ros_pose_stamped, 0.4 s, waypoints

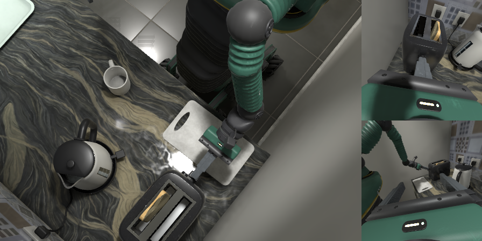R 425 -158 360, 20 96 -21, 98 -19 5, 110. L 590 365 160, 84 9 -53, 10 -99 0, 0. Base. Camera 681 392 1359, -14 -14 -98, -72 69 0
right_pose: {position: {x: 0.4247, y: -0.1576, z: 0.3604}, orientation: {x: -0.591, y: -0.507, z: -0.497, w: 0.383}}
right_gripper: {position: 0.1100}
left_pose: {position: {x: 0.5901, y: 0.3653, z: 0.1600}, orientation: {x: -0.873, y: -0.045, z: -0.485, w: 0.026}}
left_gripper: {position: 0.0000}
base: {forward: 0.0000, left: 0.0000, turn_left: 0.000}

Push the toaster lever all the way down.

right_pose: {position: {x: 0.4256, y: -0.1573, z: 0.3601}, orientation: {x: -0.591, y: -0.507, z: -0.497, w: 0.383}}
left_pose: {position: {x: 0.5912, y: 0.3643, z: 0.1117}, orientation: {x: -0.881, y: -0.044, z: -0.470, w: 0.024}}
base: {forward: 0.0000, left: 0.0002, turn_left: 0.000}
